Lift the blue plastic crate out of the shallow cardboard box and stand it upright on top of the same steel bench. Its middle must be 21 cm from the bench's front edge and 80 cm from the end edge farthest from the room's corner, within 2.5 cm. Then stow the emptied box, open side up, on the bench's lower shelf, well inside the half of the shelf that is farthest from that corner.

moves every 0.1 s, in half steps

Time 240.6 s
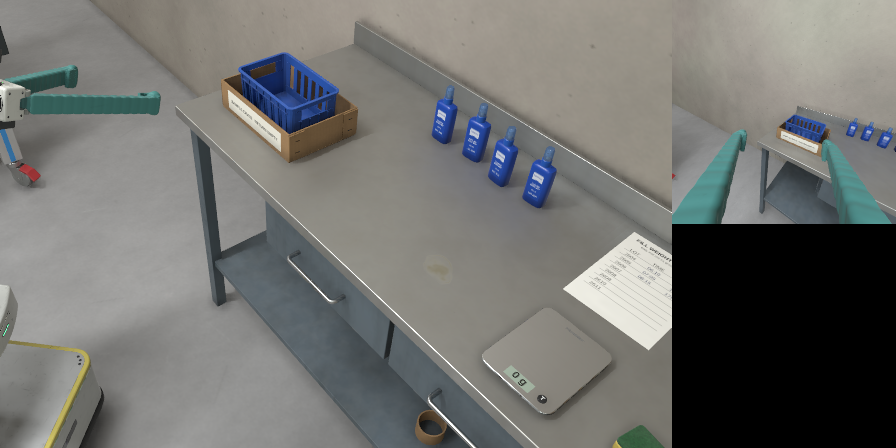C544 R394690551541542581589500455190e232612503

R500500500500500500460
R512504502499502503460
R531512502497504508460
R557520502496506511460
R580526503493508514460
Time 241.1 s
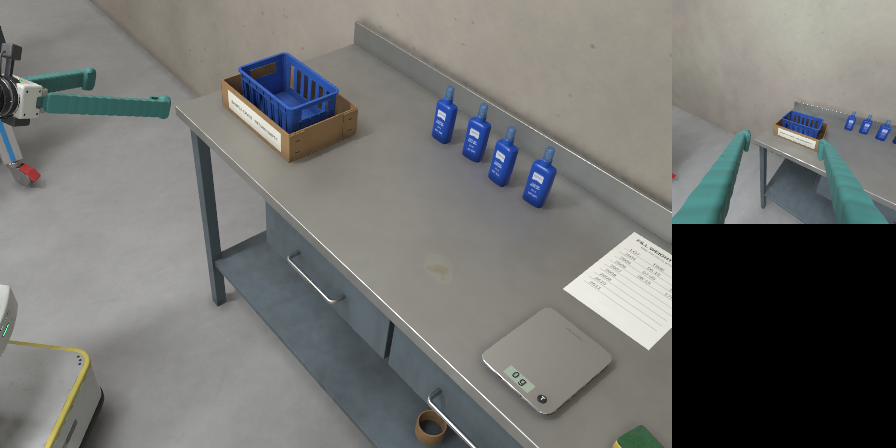C544 R402693551541547578588504452167e237611500

R593530510494510516460
R602530515493512514460
R605528521492514512460
R604526525494516511460
R604524530495516509460
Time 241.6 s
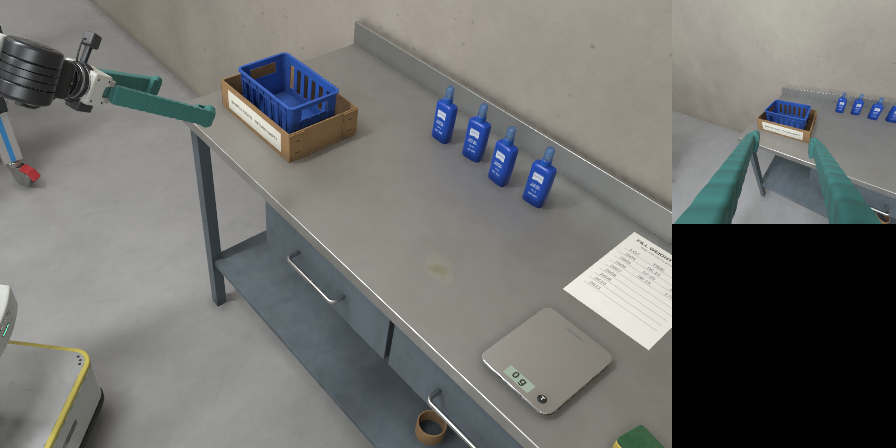C544 R429700557540559570581512443122e259609494

R602522535496516506460
R601518542497516503460
R599516544498516501460
R597514550499516498460
R593512556499514498460
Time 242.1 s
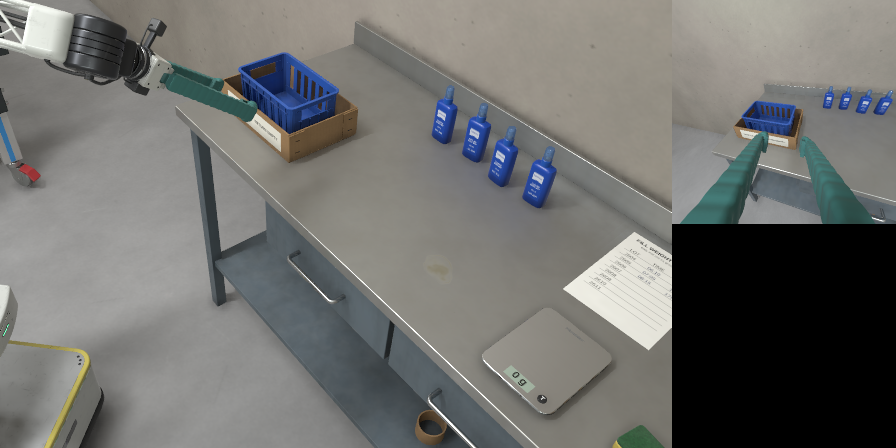C544 R453705567545563563574513434082e280610494

R591512561501514497460
R590512564501514497460
R586510568503512497460
R583510573505512496466
R580512575504512494500
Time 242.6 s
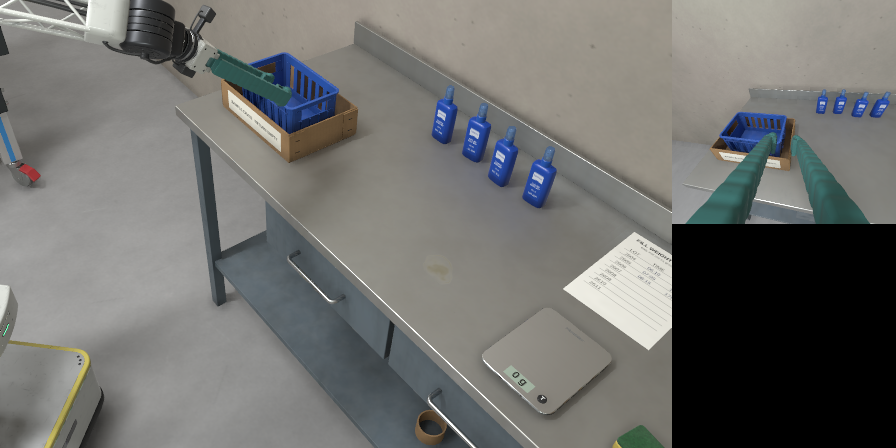C544 R478709587551564557566514426032e299613500

R576512576504510494500
R575514579506510493500
R572522582507508495500
R563526577507506495500
R557530567507506495500
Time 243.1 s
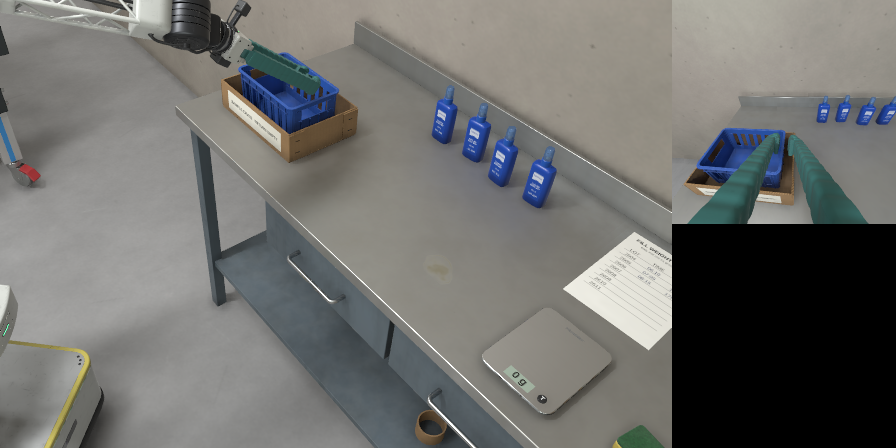C544 R496715608556562555561514422021e317619510

R543528549
R529526533
R516516517503502497500
R508510508
R503504501501500497500
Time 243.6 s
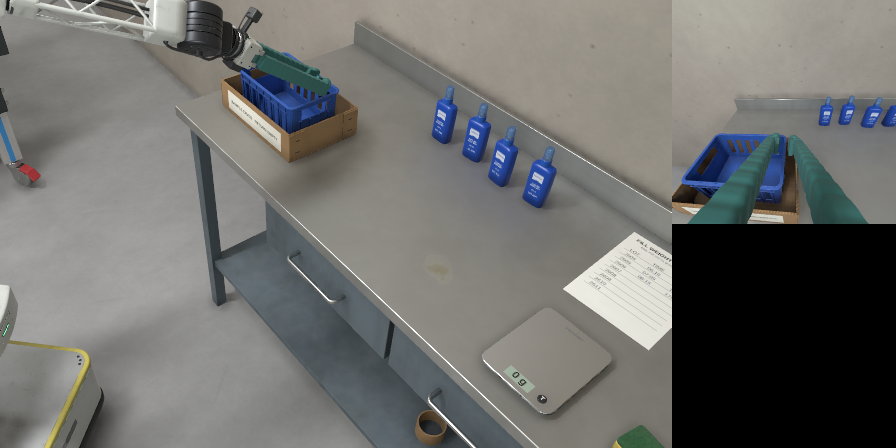C544 R502720614558560555560514421021e324622515

hold
hold
R500498500
hold
R500510500
R503526501500502500500
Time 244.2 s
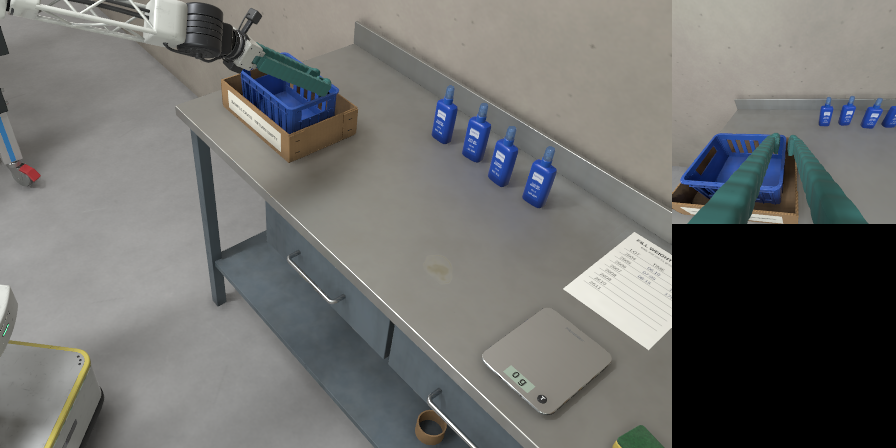C544 R502721614558559555560514421021e324622515

R503542503
R501550506
R499550509
R497550512
R495544513
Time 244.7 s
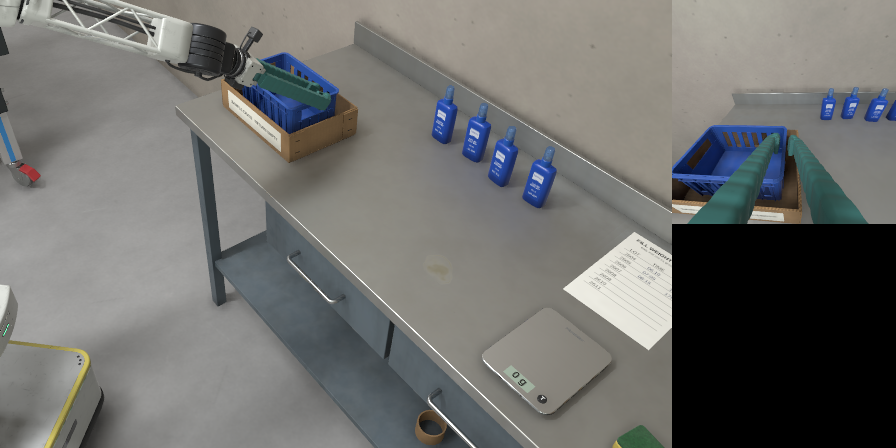C544 R502733616559559555559514421021e328623517

R495540513
R496536511
R499530507
R497520503
R499510503
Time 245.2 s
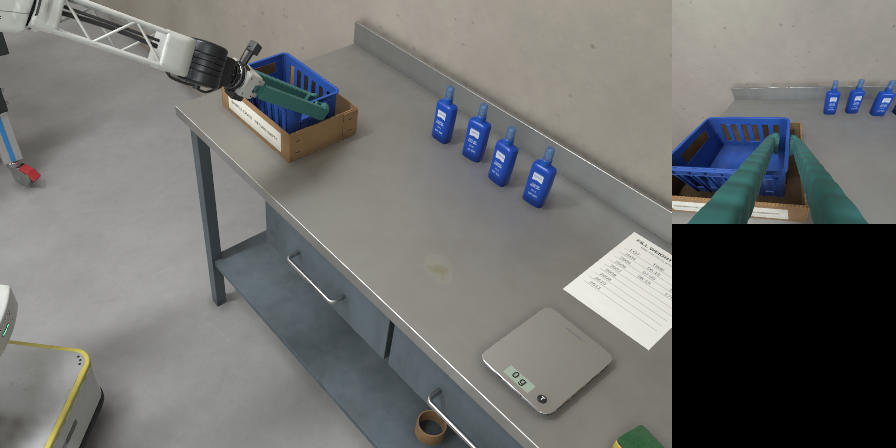C544 R502741618559559555559514421021e330625519

R500502500
R500500500500500500479
R499500498
hold
hold
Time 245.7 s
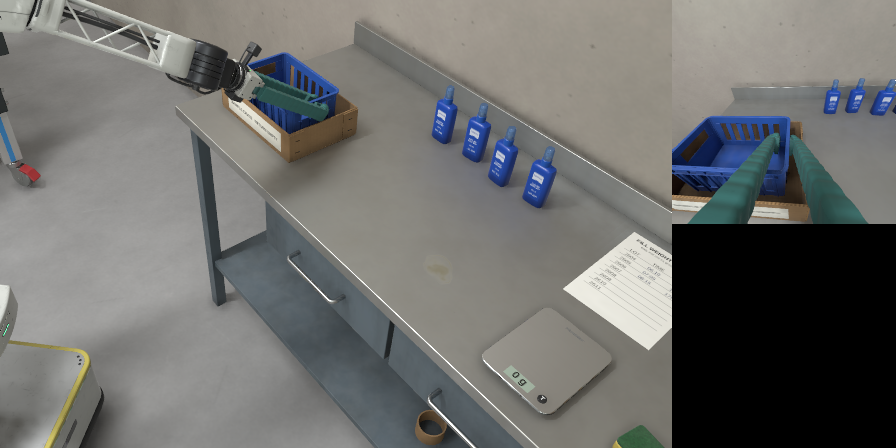C544 R501742619559559555559514421017e330625519

hold
hold
hold
hold
hold
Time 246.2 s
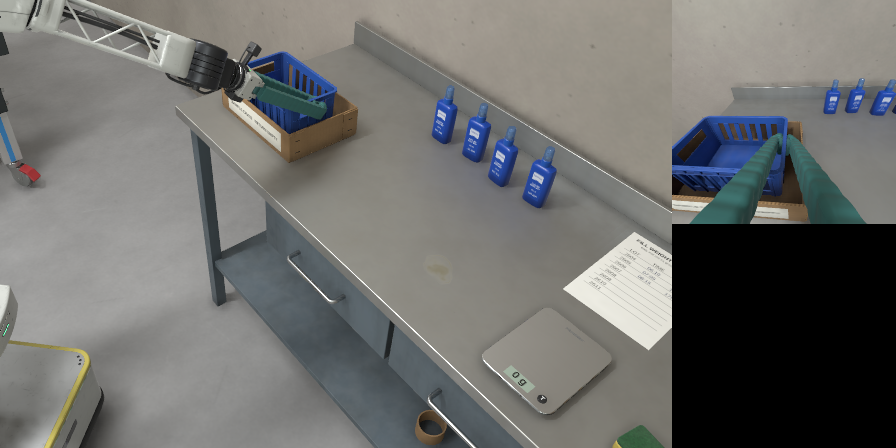C544 R501742619559559555559514421002e330625519

hold
R500478500
R500454500
R498426501
R500408500
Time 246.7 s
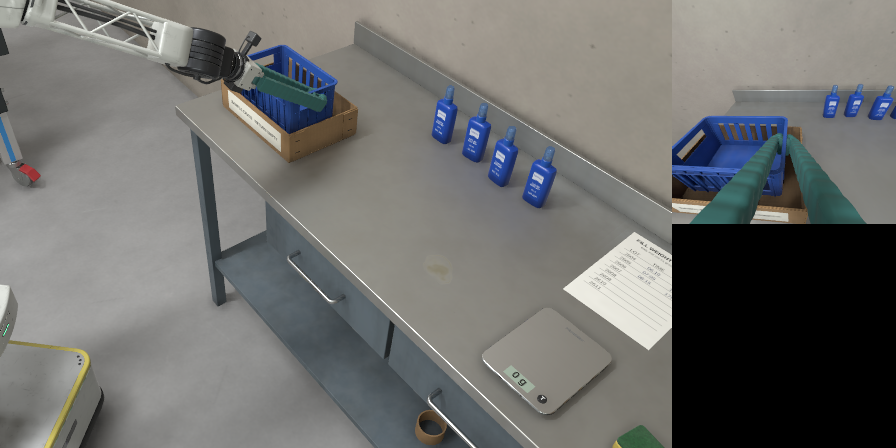C544 R501736619559560554560513421002e328624519

R499398498
R499406498
R501430502
R501450502
R500474500
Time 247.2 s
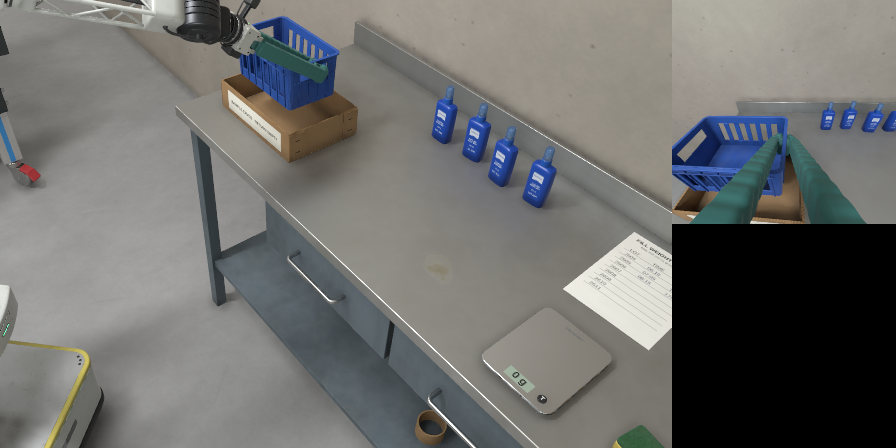C544 R502714619559560554559513421002e322621517

hold
hold
hold
R513498484502500504500
R526498463
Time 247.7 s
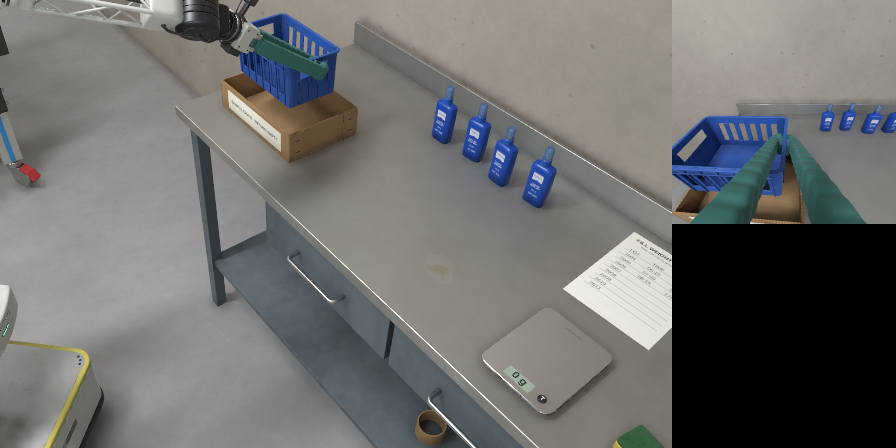C544 R502712618559560554559513420002e322621516

R542500441
R553496425504500500500
R559498414
R562500411
R564498410
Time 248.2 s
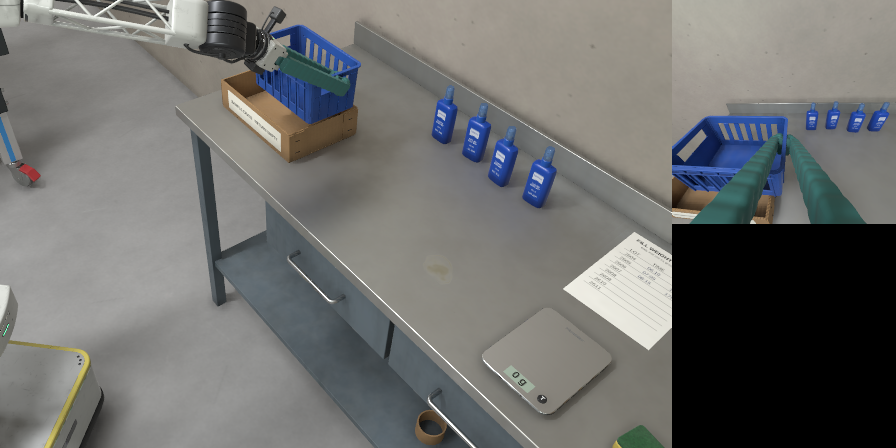C544 R516712598557560556560515422002e333625510

R564498410
R563500408
R564498410
R564498410502502499500
R564498410
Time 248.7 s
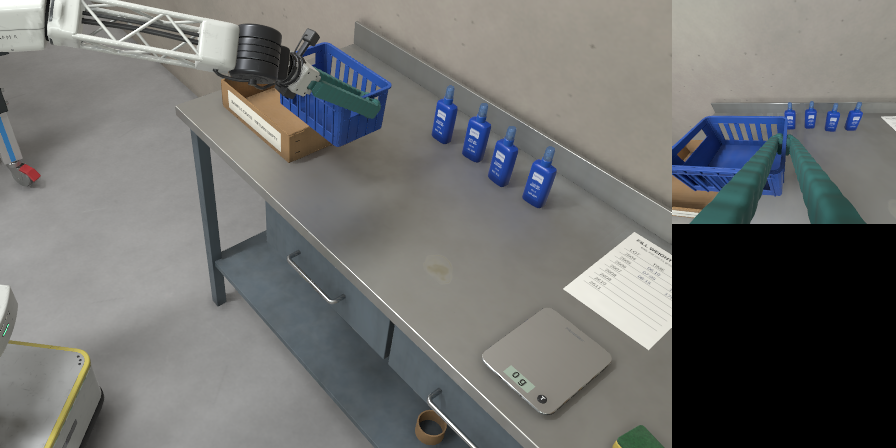C544 R533712574557560556560515422002e346631502

R563498408
R564498410
R564500410502502499500
R564500410
R564502410
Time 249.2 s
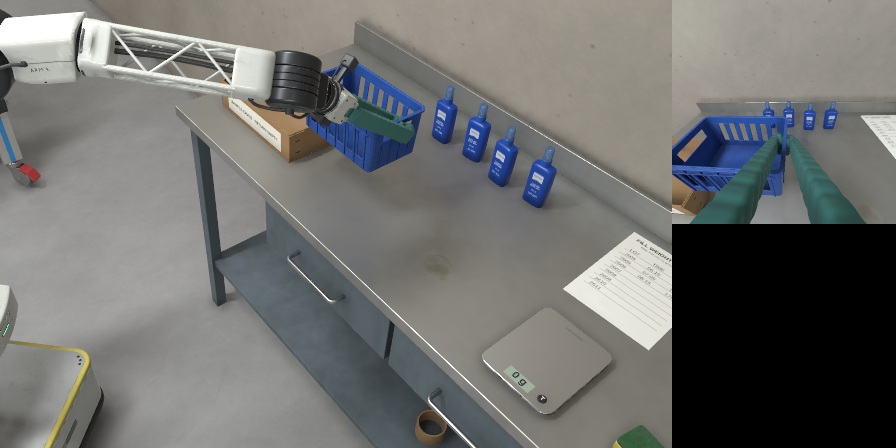C544 R550713550556561556561515422002e362640492

R564508410504502498500
R563518412
R563526412
R560534416
R559542418
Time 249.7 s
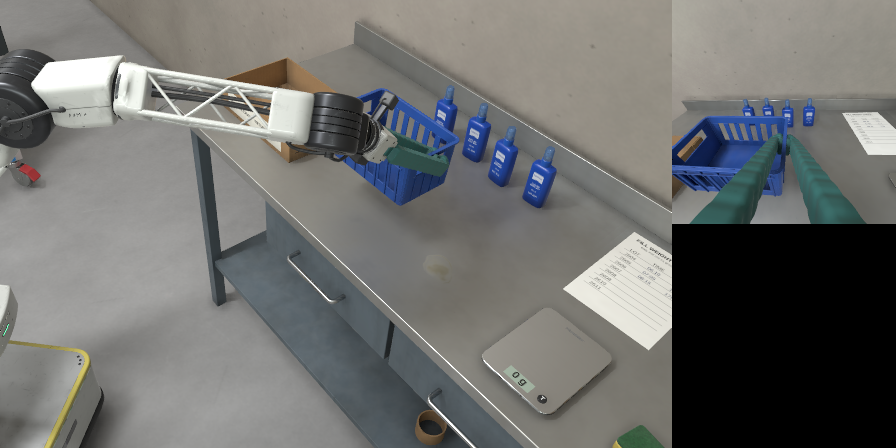C544 R567718527556560556561516422002e379654481

R556552422
R551558426
R545562433
R540558441
R529546457
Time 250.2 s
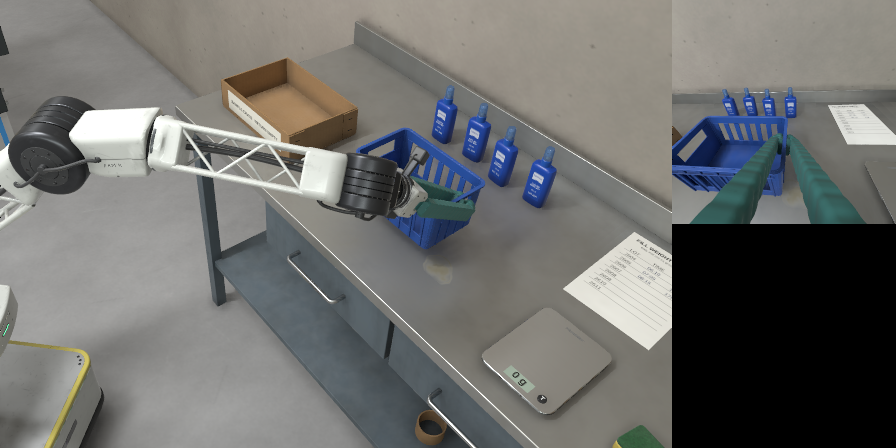C544 R579732510557560556561516422002e393669471

R521528472
R510512487
hold
hold
hold
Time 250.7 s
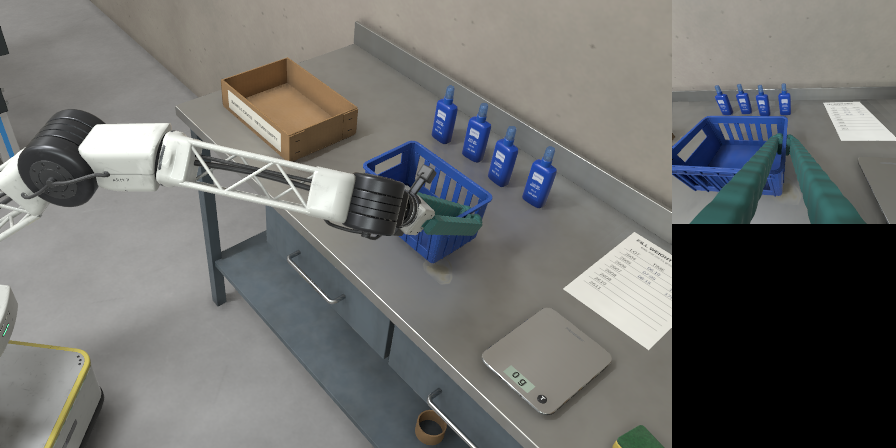C544 R583738505558559556560515422002e395672469

R496514500501500502500
R496524500
R496526500501500502500
R497520499
R498512501
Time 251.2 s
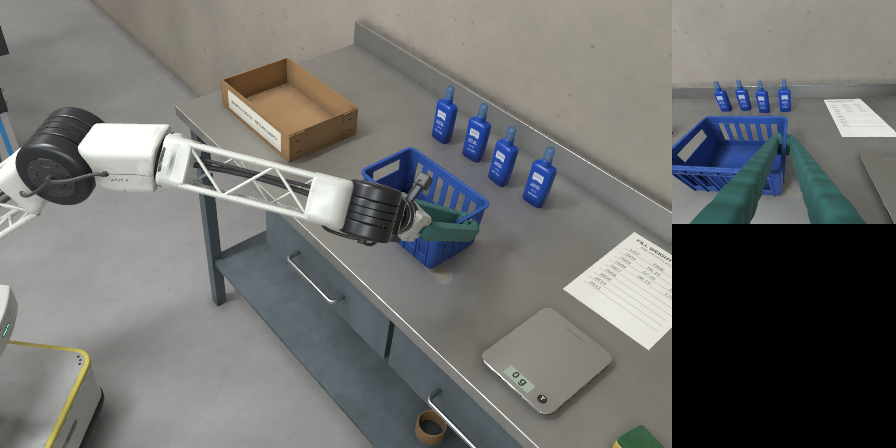C544 R582743505558560556560515421002e395672469

R500506500
hold
R500504500
hold
hold
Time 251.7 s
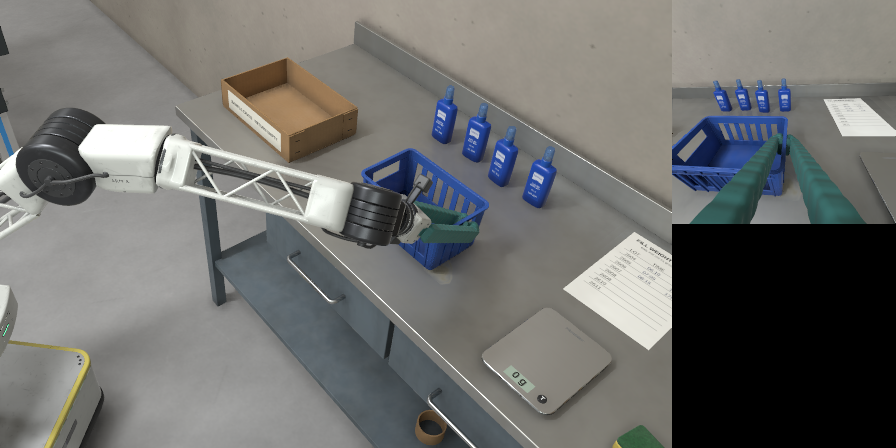C544 R582743505558559556560515422002e395672469

R500506500498500501532
hold
hold
R500506500
hold
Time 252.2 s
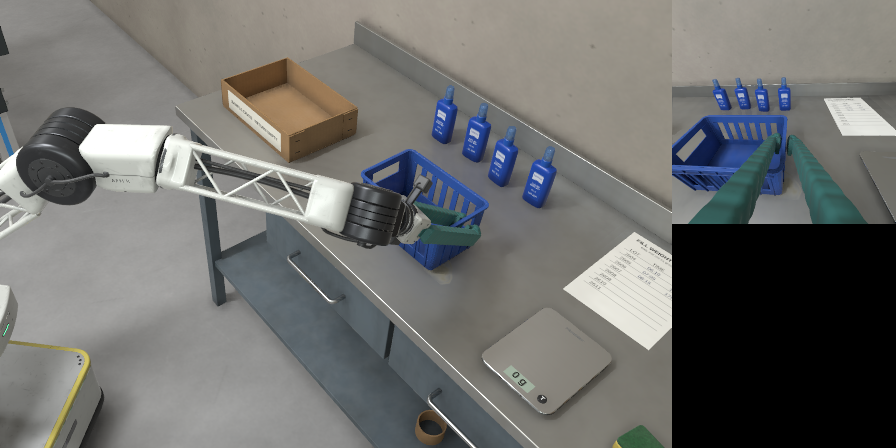C544 R582744505558560555560515421019e395672469

hold
hold
hold
hold
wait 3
R498480494
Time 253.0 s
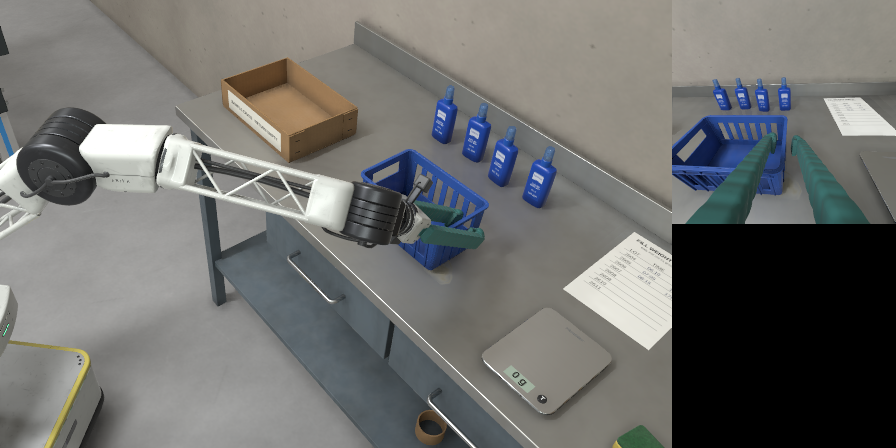C544 R582744505558560555560515421038e395672469

R495458489
R490430482
R488418481
R475410493
R463420516499500498500
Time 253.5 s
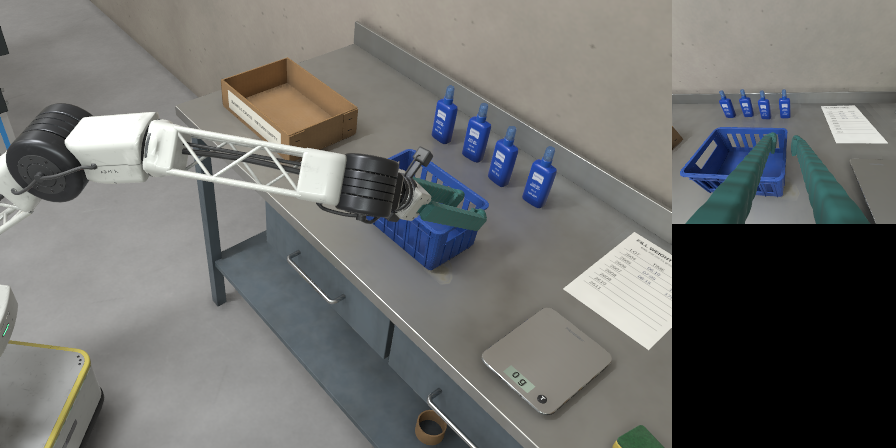C544 R578725502558560555560515421038e392669468

R450446550
R440480573498500496500
R436498588497500497500
R433498587
R436498588496500500500
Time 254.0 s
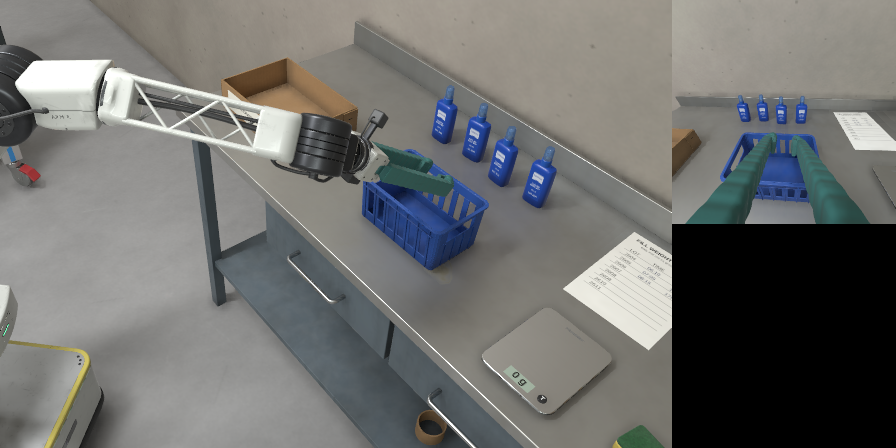C544 R562720522560558554560511421038e373649479

R437500588
R436498590496498500500
R437500586
R436498588496498500500
R436500588
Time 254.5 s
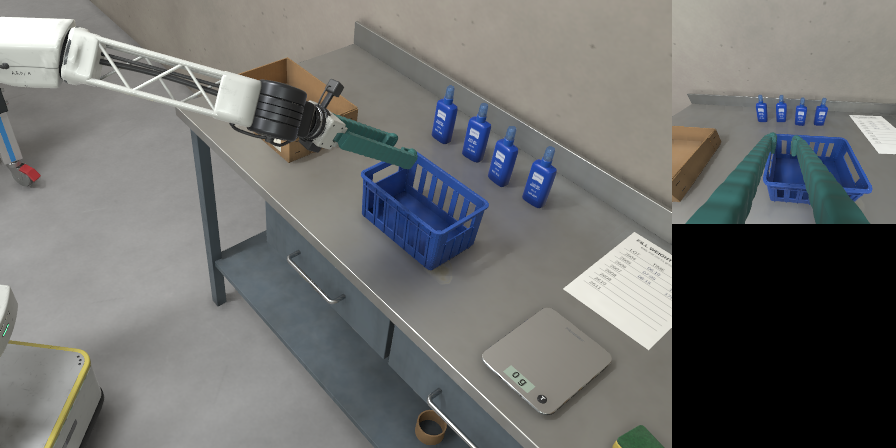C544 R547720542562558553560508420038e355636491

R436500588498500501500
R437498586497500499500
R436498588
R437502588497498499500
R439506587497498499500
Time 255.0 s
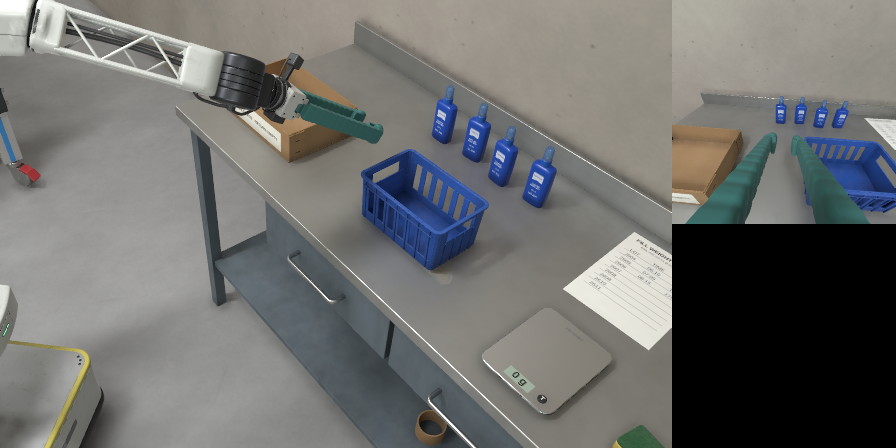C544 R529720568564557551560504420038e339627500

R437510588497498499500
R437514586497498499500
R438522585497498499500
R440528584
R441534582498500501500
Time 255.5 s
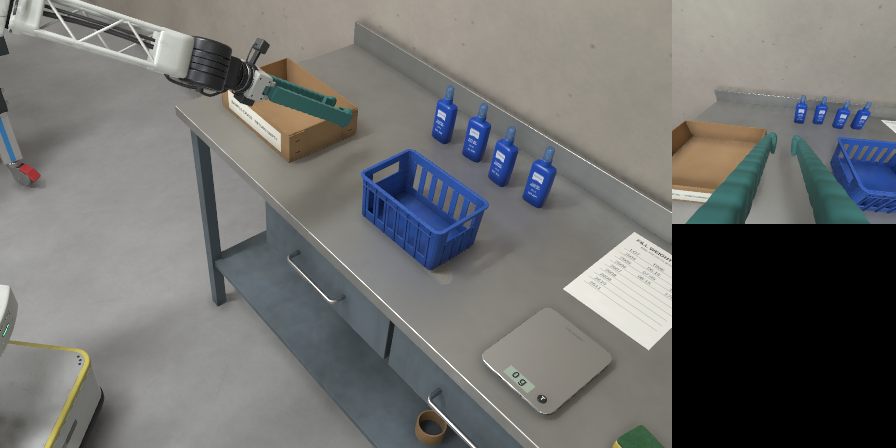C544 R512726590565557550560502420038e327622508

R446534573
R454532561498498501500
R468528542
R478518529500498500500
R487510516
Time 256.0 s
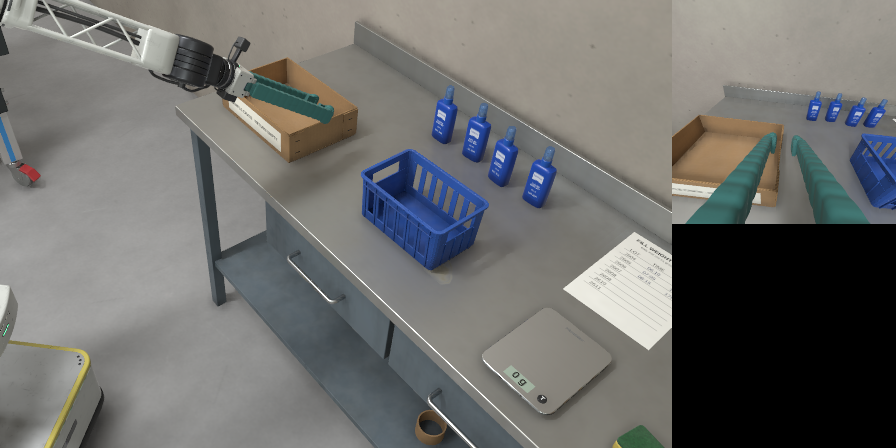C544 R503733603566557549559500419038e322621513

R494504511
R497502503
hold
hold
hold
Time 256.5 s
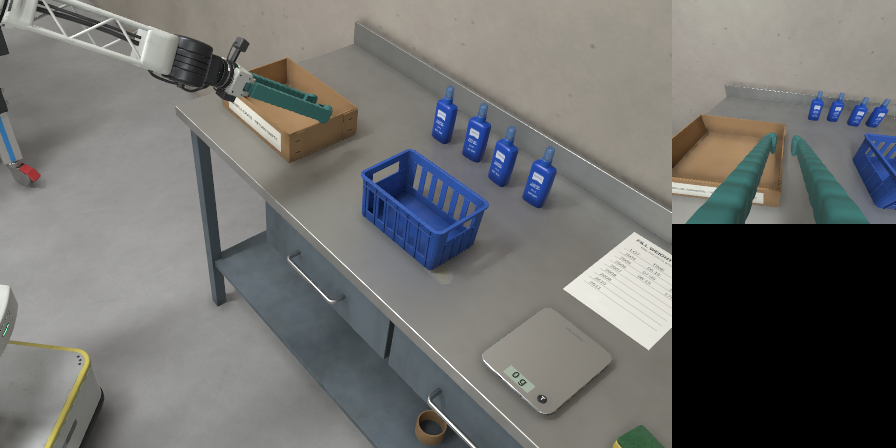C544 R502733604566557549560500420038e322621514

R505514502
R509530505
R512544508
R510544509
R512546508
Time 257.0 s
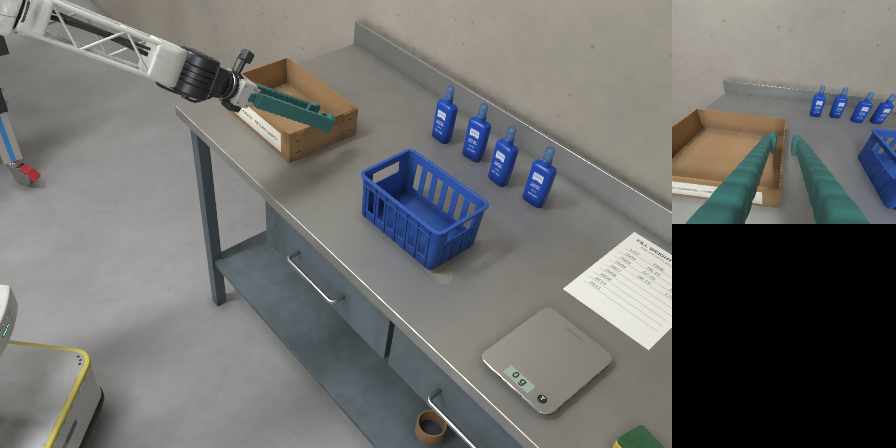C544 R504742606565557549560500420038e327623516

R512546508
R512544508
R509542507
R509538507
R509530505
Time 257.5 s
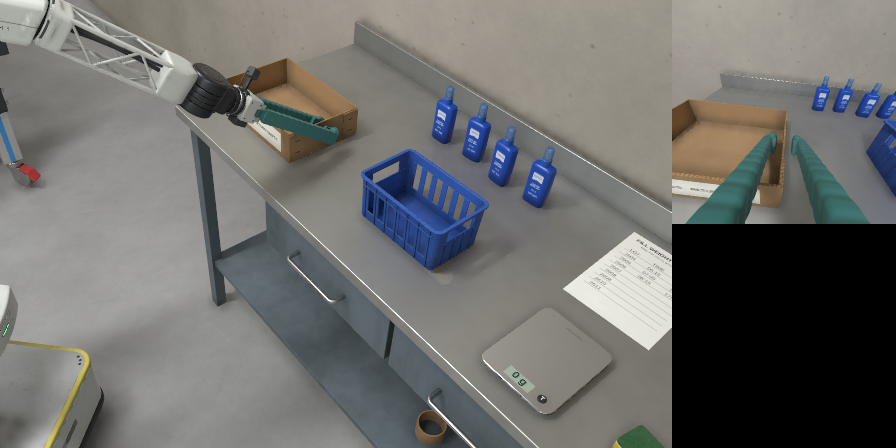C544 R507753608565557549560500420038e334626519

R503514503
R500504500
hold
R500500500500500500462
R500500500
hold
